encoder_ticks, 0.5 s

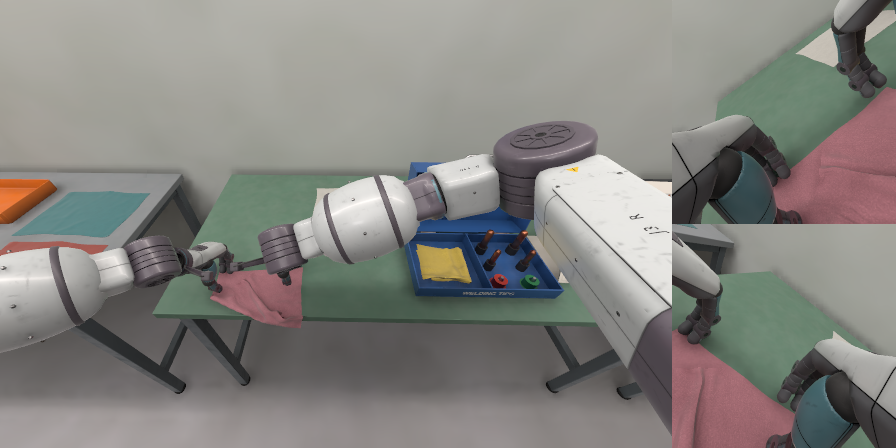R joints 109 15 -113 108 -140 72 -79, 628 140 47, -1 -1 -100, 99 15 -1, 42, tips 22 27 153, 30 89 155, 6 89 154. L joints 76 72 -80 118 35 -49 59, 622 332 20, 0 0 -100, -100 10 0, 42, tips 22 -27 153, 30 -89 154, 6 -89 154. Torso joints 480. Base. Head 0 44. Camera 197 0 647, 72 0 -69, 0 -100 0
3290,2222,758,3281,450,2862,1154,42,22,27,153,30,89,155,6,89,154,2908,2869,1143,3395,2448,1485,2720,42,22,-27,153,30,-89,154,6,-89,154,480,0,0,2048,2048,2548

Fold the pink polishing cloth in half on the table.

3275,2217,749,3267,429,2855,1159,42,22,26,153,30,89,155,6,89,154,2907,2867,1141,3392,2450,1483,2718,43,22,-26,153,30,-91,155,6,-89,154,480,0,0,2048,2048,2548
